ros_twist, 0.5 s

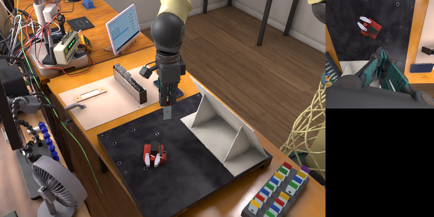R 708 -353 224, 0 1 -100, -43 -90 -1, 0. Base. Camera 1157 195 824, -46 -59 -67, -78 62 -1

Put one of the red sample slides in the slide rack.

twist: {linear: {x: -0.053, y: -0.220, z: -0.014}, angular: {x: -0.01, y: 0.00, z: 0.44}}
gripper: {position: 0.000}
cmd_vel: {linear: {x: 0.000, y: 0.000}, angular: {z: 0.000}}
